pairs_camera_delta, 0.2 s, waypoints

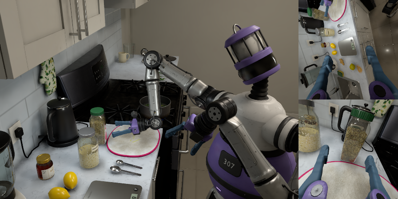R -172 151 1462, -98 15 9, 3 -41 91, 100. L 109 145 960, -47 54 70, 82 57 11, 92. Camera 828, 0 -91 -41

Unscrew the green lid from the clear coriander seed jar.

R: position x=+0 y=-1 z=+10 rotation rx=+0.0 ry=+3.1 rz=+1.4 | L: position x=+0 y=+0 z=+0 rotation rx=+0.1 ry=+0.0 rz=-0.1
